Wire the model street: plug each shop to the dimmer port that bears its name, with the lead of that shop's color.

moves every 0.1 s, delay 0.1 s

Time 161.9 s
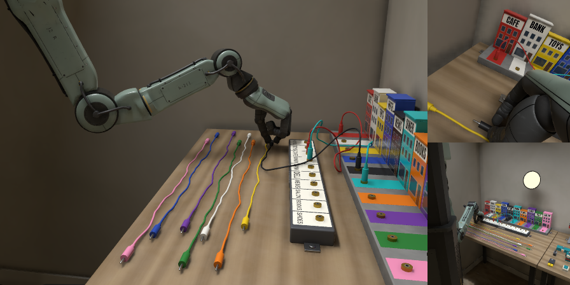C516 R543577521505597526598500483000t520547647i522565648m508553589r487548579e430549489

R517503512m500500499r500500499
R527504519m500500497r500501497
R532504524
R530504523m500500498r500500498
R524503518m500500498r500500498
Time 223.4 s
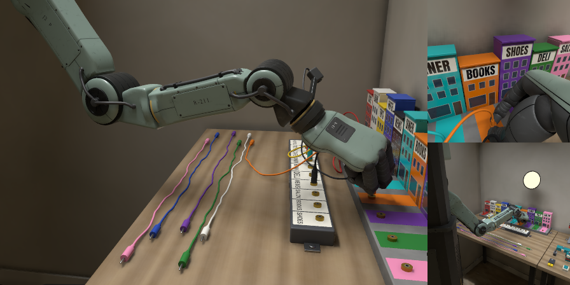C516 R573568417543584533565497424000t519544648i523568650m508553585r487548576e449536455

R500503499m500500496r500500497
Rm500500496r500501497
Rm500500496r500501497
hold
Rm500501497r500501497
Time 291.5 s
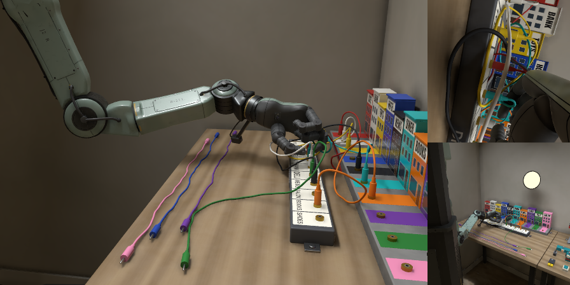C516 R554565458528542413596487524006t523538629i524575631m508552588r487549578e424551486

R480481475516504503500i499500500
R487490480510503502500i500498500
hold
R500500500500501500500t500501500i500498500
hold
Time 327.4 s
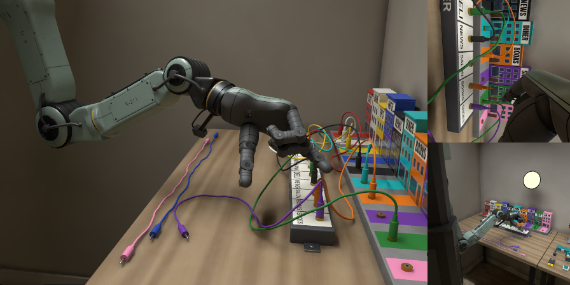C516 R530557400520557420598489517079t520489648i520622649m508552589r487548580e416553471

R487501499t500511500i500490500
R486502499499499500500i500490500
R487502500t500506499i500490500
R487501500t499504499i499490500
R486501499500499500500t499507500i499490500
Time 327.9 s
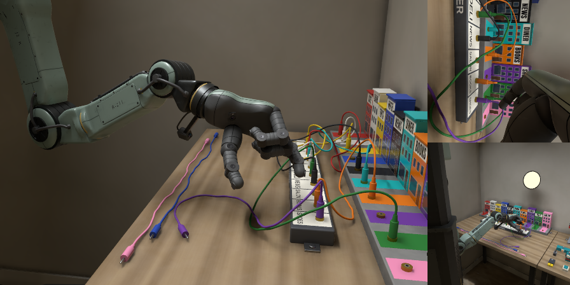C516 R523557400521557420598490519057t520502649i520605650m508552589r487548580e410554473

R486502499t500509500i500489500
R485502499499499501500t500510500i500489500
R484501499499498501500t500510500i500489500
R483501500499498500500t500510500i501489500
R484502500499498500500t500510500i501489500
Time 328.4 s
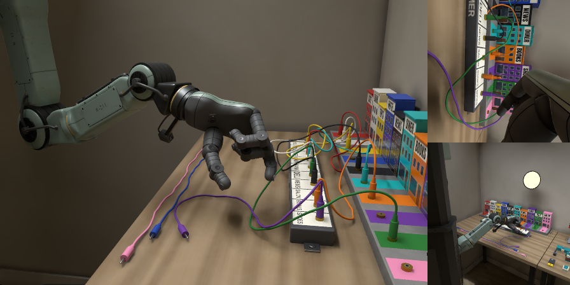C516 R514558400523556421597490522035t519516649i519588650m508552589r487548580e403555476

R484502499499498500500t500510500i500494500
R484502499499498500500t500510500i500494500
R483502499499498501500t500511500i500495500
R484502500499498501500t500501499i500498499
R484503500499498500500t501513497i502485496m500500498r500500498
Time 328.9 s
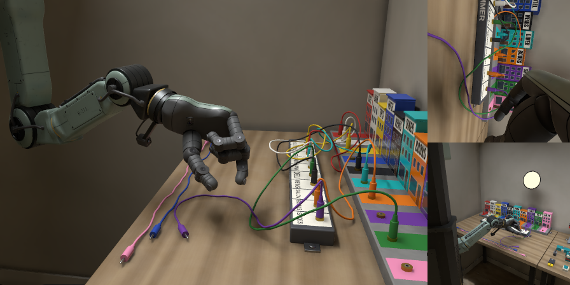C516 R505559400527555421596491526014t519531649i521577650m508552589r487548580e395556480

R484504499499498500500t500502500i500499500m499500500r500501500
R484504499499498501500t500503500r500500501
R484503499499498501500t500499500i500503501m500500501r500500501
R484504499499498500500t501515496i502487496m500500498r500500498
R484504499500498500500t500501500i500502500m500500501r500499500
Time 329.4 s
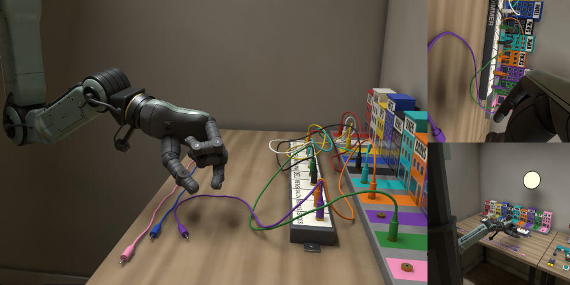C516 R496561399530553421595492531007t520536648i521573649m508552589r487548580e389556485

R487506500m500500501r500500501
R491508500499499500500t499493502r500500501
R493510500
R494511500
R494511499
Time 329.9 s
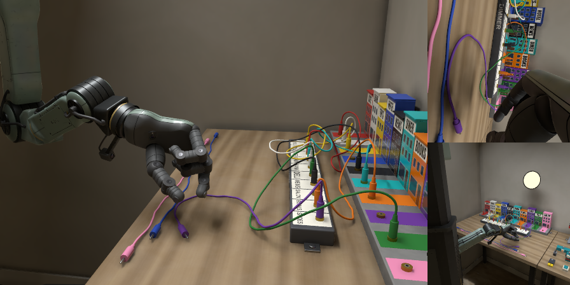C516 R490565399532553421594492533008t519537648i521575650m508552590r487548580e385555489

R494511499500499501500
R494511500
R495510500
R496506500
hold
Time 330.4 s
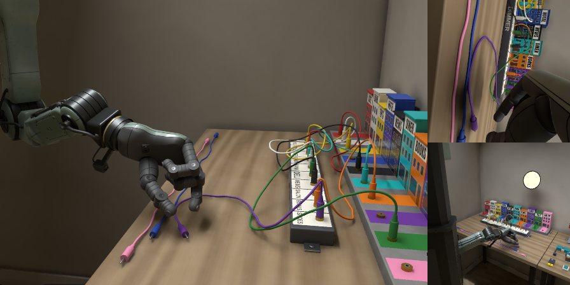C516 R487571399532553421594493534008t519536648i521575650m508552590r487548580e383555492

hold
hold
R501508500
R501516500
R500516500
R501512501
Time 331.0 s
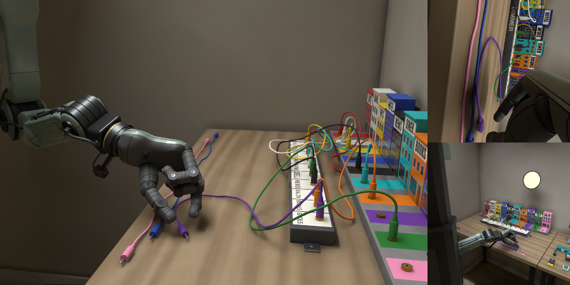C516 R487575399532553421594493534008t519536648i521575650m508552590r487548580e382555493

R507507503
R512503505
R508502503
R500504500
R498506500
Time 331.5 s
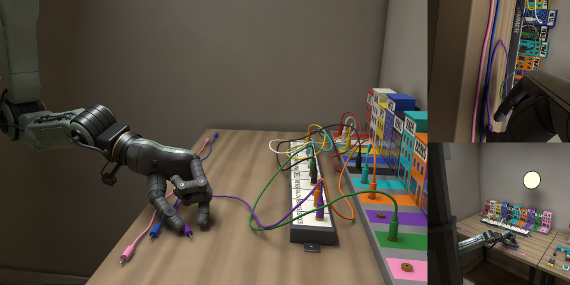C516 R491578400532553421594493534009t519536648i521575650m508552590r487548580e383555491

R499506500
R500505500
Rt503503500i500498500m500500499
Rt503508498i501493498m500500496r500500497
Rt504513497i502488497r500500496
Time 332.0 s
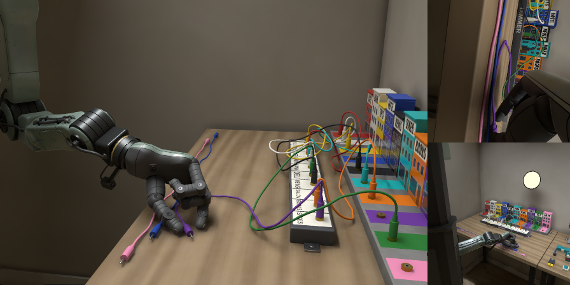C516 R490580400532552421594493534008t517536648i521575650m508552590r487548580e382555492

Rt503510497i501490497m500500496
Rt502504499i501494498m500500496r500500497
Rt501498501i500498500m500500496r500500497
Rt501502500i501494498m500500496r500500497
R499503500t502507499i502489497m500500496r500501497
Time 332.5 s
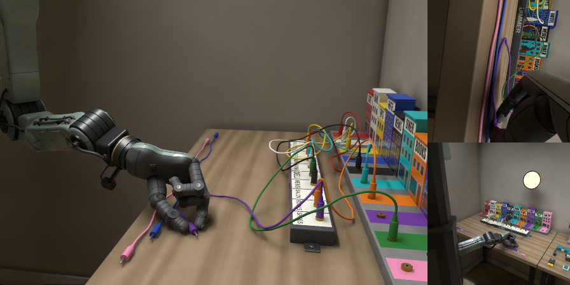C516 R490580400532552421594493534000t519545646i521572649m508553583r487548574e382555492

R500497500t502508498m500500496r500501497
R500489500t502508498i502488497m500500497r500501497
R504476499505503499500t501509497m500500497r500501497
R509466499511507497500t501505499i501495499m500501497
R514463498515509497500t500502499i500498499r500501498
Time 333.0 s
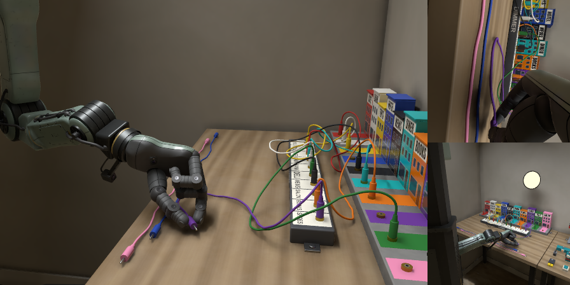C516 R491575400531555422594491532000t519545647i522569649m508553578r487550569e383555491

R520467497517510497500t500502500r500501499
R525470497518511496500t500503499i500496499
R530473497520513495500i500497499m500500501
R534476497521513495500t501505499i501496499
R535480496521513495500t501504499
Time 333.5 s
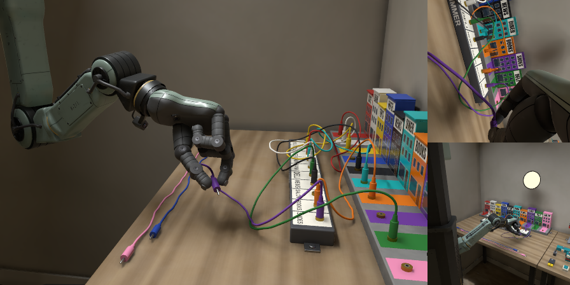C516 R502558399522576439597477506000t519544647i522570649m508554576r487551568e399556476

R535484495522513495500t501506499i501494499
R535486495522513494500t501507498i501493498
R535488496521513494500t501508497i501491497m500500499
R535490496521513495500t501510496i501490496
R535491496521513495500t501511496i501489496r500501500
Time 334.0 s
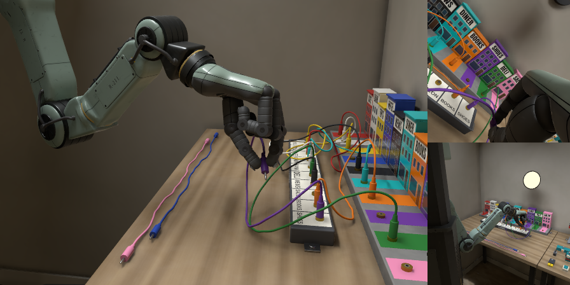C516 R522550398519593469592472471000t519545647i522570649m508554576r487551568e422550461

R535492495521513495500
R535493495521513494500
R535495495520513494500
R536498495520513495500t502511497
R538503495521513495500
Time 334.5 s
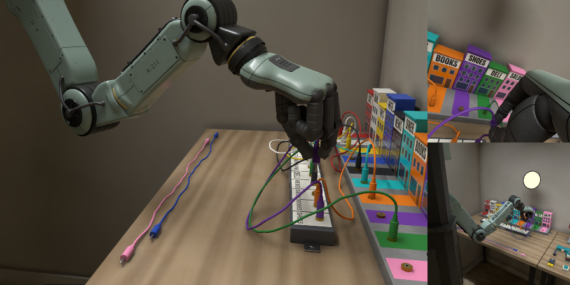C516 R542546396524597503578483440000t519545647i522569649m508554576r487552568e440540450

R537511495521513494500
R535522494520514494500
R530531493518513495500
R519536496511508496500
R508534498504503498500
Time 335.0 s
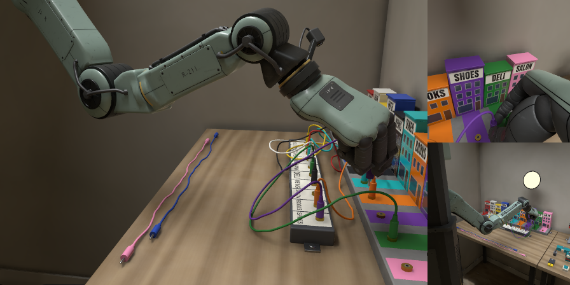C516 R563554394537587533559505420000t519545647i522569649m508554576r487552568e451529443

R501520499i502488496
R499506500
Rt501507498i501492498
Rt501503499i501496499
Rm500500501
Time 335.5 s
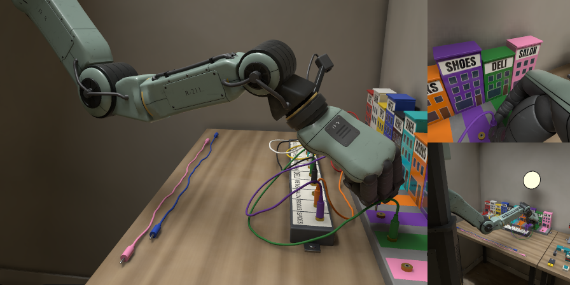C516 R565563394540585535557507418000t519545647i522569649m508554575r487552568e450530443

hold
Rr500499500
R503501503500500499500
R509502510
R511504513500500499500
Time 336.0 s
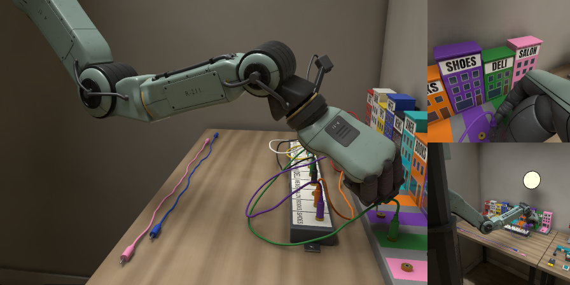C516 R565563394540585535557506418000t519544648i522570650m508554576r487551568e450530444

R508504509
R503505503
R501504500
R500505500
R500505501
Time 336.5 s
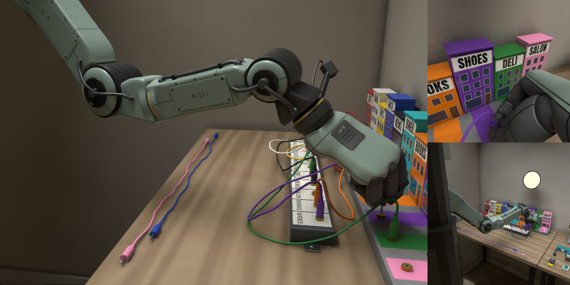C516 R569566398541584535557506418000t519544648i522570650m508554576r487551568e452530445

R500503501
R500501500
hold
hold
hold
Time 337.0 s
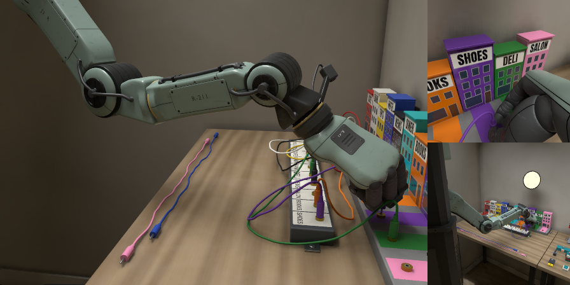C516 R569567398541584535557506418000t519544648i522570650m508554576r487551568e452530445

R499503501498500499500t501506499i501494498m500500501r500500501
R499506501497500498500t501510498i501490497
R499508501498500498500t501511497i501488496m500501500
R500507501i501493498m500500499r500501499
R500504501t501509497i501492497m500500499
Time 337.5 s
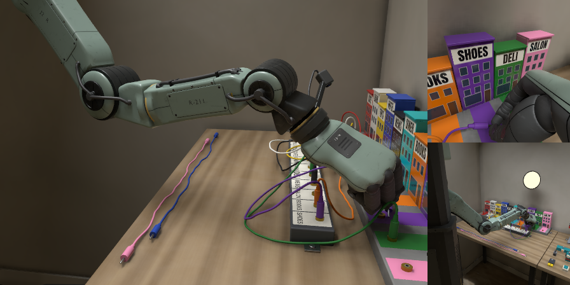C516 R568569398543584532557502418000t520549647i522564648m508554577r487551569e450532447

Rt500495502i499506502m500498513r500497511
Rt500498502i499503502
Rt500500502i500502502r500498510
Rt500503501i500498501
Rt500505500i501496500
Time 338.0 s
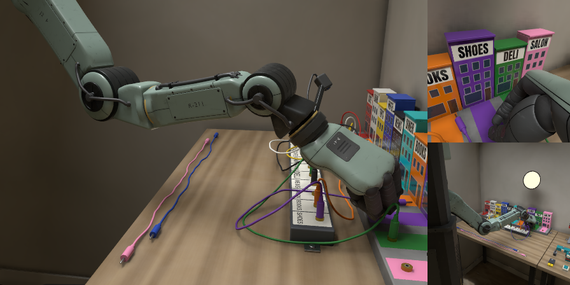C516 R568570398543584532557502418000t519547649i522567650m508552588r487548579e450532447

Rt500506500i501495500
Ri501494499
Rt500497499i500500499
Rt500493499i499504499m499501501
Rt500490499i498508499
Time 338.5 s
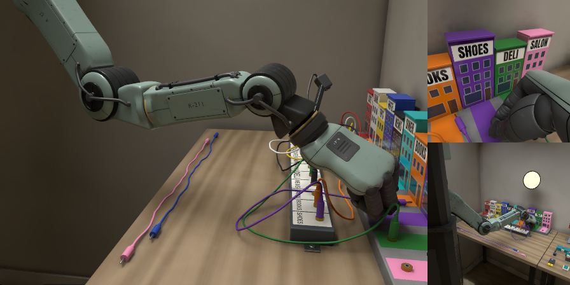C516 R568570398543584532557501418000t519549650i522565651m508552589r487549580e450532447

Rt500491500i499508500
Rt500494500
hold
hold
hold
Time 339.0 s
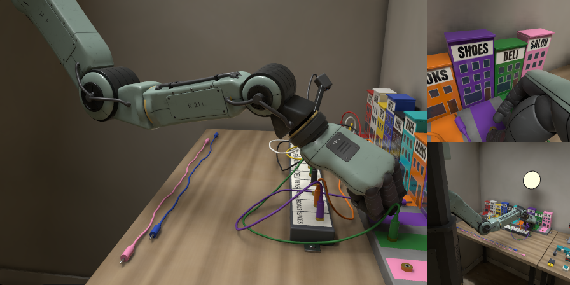C516 R568570398543584532557502418005t519538649i521573650m507553590r487549580e450532447

hold
hold
R501499500499500500500
R503494501497500498500m501500500
R504492501496500497500
R502495501
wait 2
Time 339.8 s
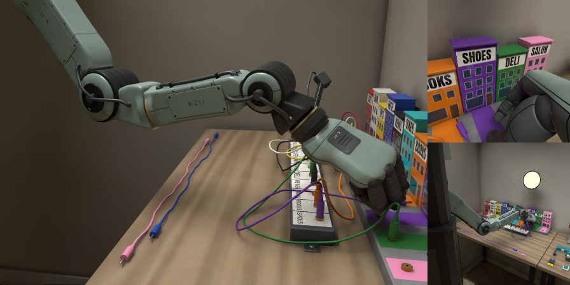C516 R570568399545585528557497418006t519538649i521574650m508553590r487549580e449533448

R499491503498495500500m499500500
R498482506495490500500t500498500i499502500
R497486506492485500500
R498495506489481500500
R499498505489479500500i500501500
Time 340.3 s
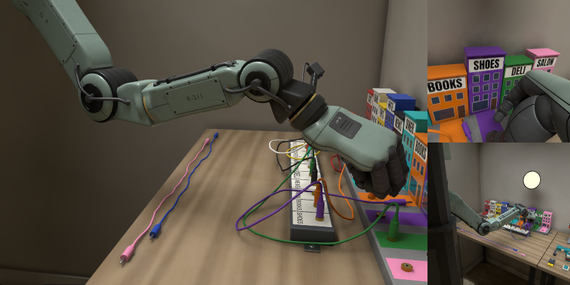C516 R569563401541587528568491427008t519537649i521575650m508553590r487549580e449533447

R500499505489478500500
R499499505489478500500
R499498505489479500500
R499499505489479500500
R499500505489479500500
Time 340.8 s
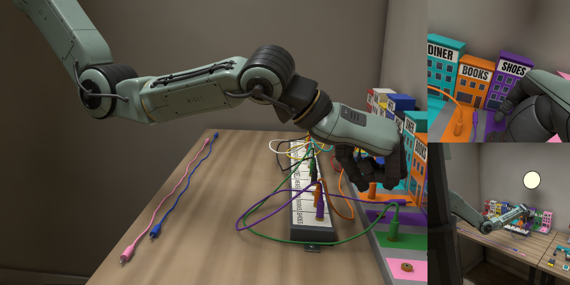C516 R568562403530593522591479464008t519536649i521575650m508553590r487549580e450530444

R499499505489478500500
R498499505488478500500
R498499506488479500500
R498500506489479500500
R499499506489479500500
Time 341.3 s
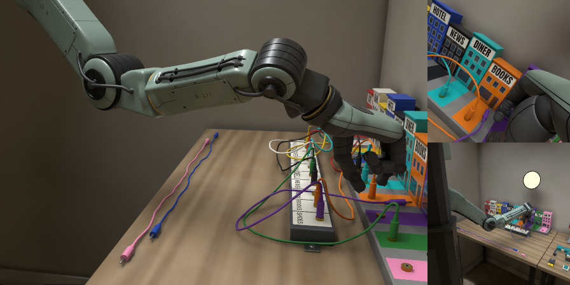C516 R567563406523597512597476509008t519536649i521575650m508553590r487549580e454525439

R498499506489479501500
R498499506489479501500
R498499506489479500500
R498499507489478500500
R497500507489478501500
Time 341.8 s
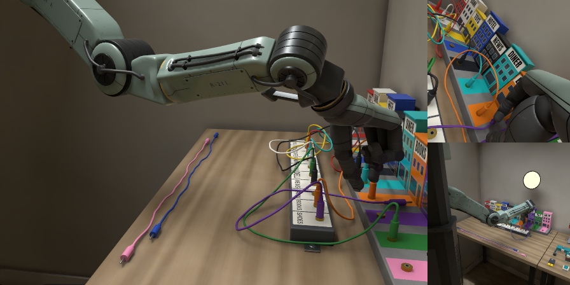C516 R566562409520598499584483552008t519536649i521575650m508553590r487549580e460518437

R497500507488479501500
R497501508489480500500
R494506512492484500500
R492509515494490500500
R494507510497495501500
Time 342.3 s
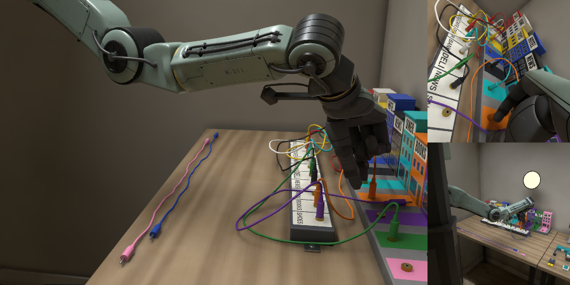C516 R564563413523596487558497581008t519536649i521575650m508553590r487549580e464513437

hold
hold
R500500500
R500501500
R500510501
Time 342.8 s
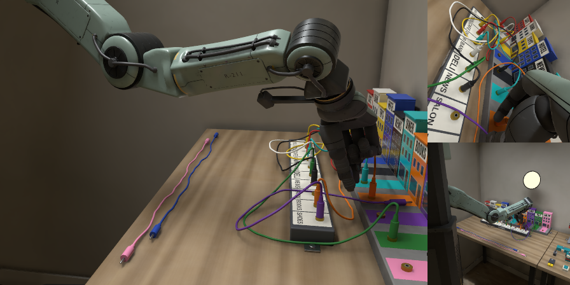C516 R563565415522596485554500584008t519536649i521575650m508553590r487549580e464515439

R500520501500501500500
R499520501
R499514500
R500508500
hold
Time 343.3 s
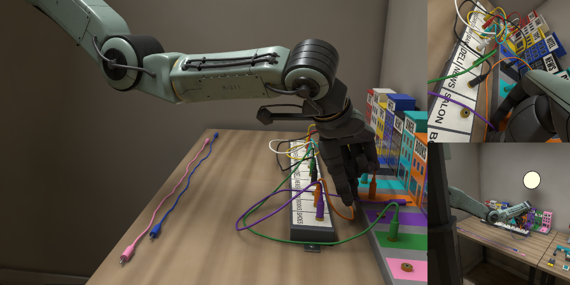C516 R563573416522596485555500583008t519536649i521575650m508553590r487549580e463516440

hold
Rt500503500i500498500
Rt500506500i500495500
hold
Rt500505500i500495500
